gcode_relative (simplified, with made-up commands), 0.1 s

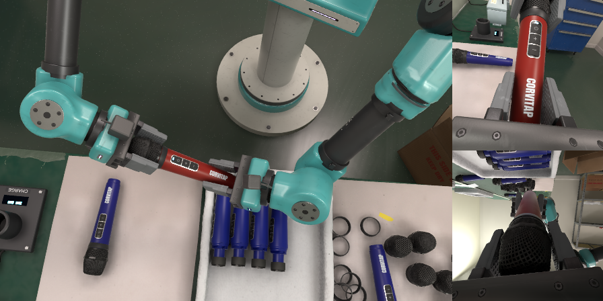R 762 -31 994, -15 88 -46, -94 -27 -22, 51. L 739 82 941, 19 -96 -18, -98 -20 1, 35. Camera 893 179 1664, -28 -13 -95, -45 89 1

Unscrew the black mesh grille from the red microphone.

T1 G91 G1 X0.6 Y-0.7 Z0.0 A1.4 B-9.9 C5.0 S44.5
T2 G91 G1 X0.0 Y0.0 Z0.0 A0.0 B0.0 C0.0 S25.5
